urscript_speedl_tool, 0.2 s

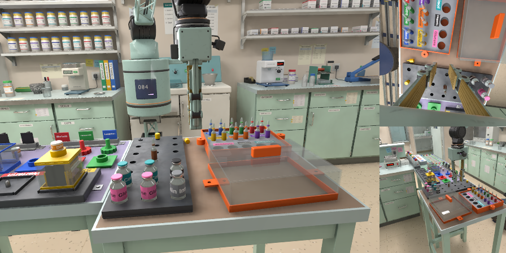R 10 175 665, 0 100 1, 8 1 -100, 41. Base. Camera 306, -1 29 96, 100 3 0

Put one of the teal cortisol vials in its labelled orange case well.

speedl(in_tool([-0.146, 0.186, 0.008, 0.00, 0.00, 0.00]), a=5)
rq_move(196)
set_base([0.000, 0.000, 0.00])
